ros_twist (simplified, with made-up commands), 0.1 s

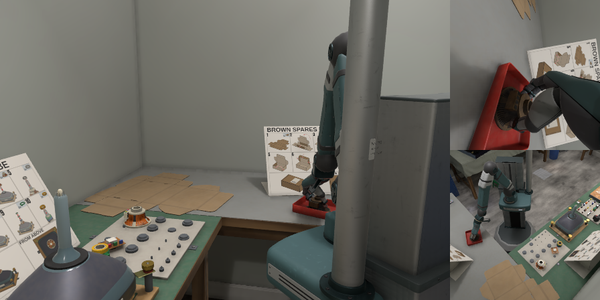R 441 -282 30, -1 -47 -88, 100 -7 2, 47, tips 15 15 124, 24 78 125, 7 76 125. Base. Camera -414 631 473, 84 -51 -21, -52 -85 0

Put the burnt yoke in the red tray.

twist: {linear: {x: -0.003, y: 0.004, z: 0.102}, angular: {x: 0.00, y: 0.00, z: 0.00}}
gripper: {position: 0.069}
thumb: {thumb_x: 0.000, thumb_y: -0.063, thumb_z: -0.001}
index: {index_x: 0.001, index_y: 0.064, index_z: 0.000}
middle: {middle_x: 0.000, middle_y: 0.075, middle_z: 0.000}
cmd_vel: {linear: {x: 0.000, y: 0.000}, angular: {z: 0.00}}
